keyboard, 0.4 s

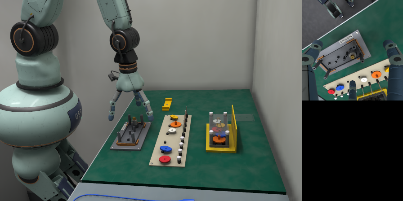R -96 405 890, 0 100 0, 94 0 33, 142, tips 0 -79 147, 70 40 148, -70 40 147. Base. Camera 475, -3 38 92, 100 8 0

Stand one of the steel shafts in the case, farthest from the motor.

> d8 r9 q2 x3 thumb 0 7 0 index -6 -4 0 middle 6 -4 0
